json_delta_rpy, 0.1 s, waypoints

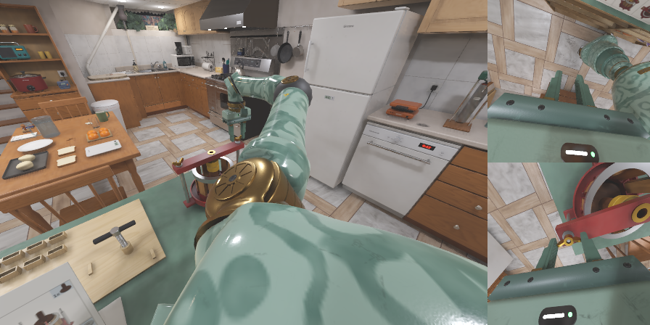R 131 -773 253, -1 1 -100, 79 61 0, 44. L 376 263 350, 0 0 -100, -66 -75 0, 26. Base. Head -86 35. Camera 55 -88 595, 6 -82 -57, -100 -7 0

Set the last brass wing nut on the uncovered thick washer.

{"right": {"position": {"x": -0.2, "y": -0.1, "z": -3.3}, "rotation": {"roll": -0.2, "pitch": -0.2, "yaw": 0.0}, "grip": 0.31}, "left": {"position": {"x": -0.1, "y": -0.5, "z": 0.1}, "rotation": {"roll": 0.0, "pitch": -0.2, "yaw": -0.1}}, "base": {"forward": 0.0, "left": 0.1, "turn_left": 0.0}, "head": {"pan": 0.8, "tilt": 0.2}}
